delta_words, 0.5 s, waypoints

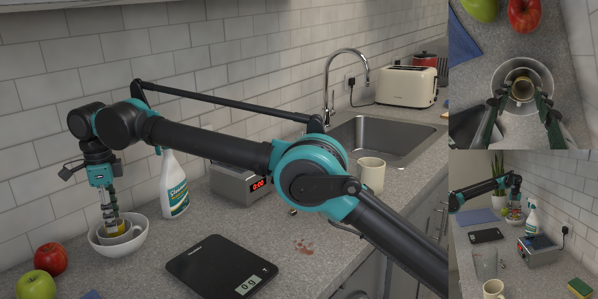R -317 466 763, 0 100 0, -18 0 98, 48. Camera 564, -3 37 93, 100 8 0

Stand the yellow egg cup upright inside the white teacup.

R right 1 down 8 close 6
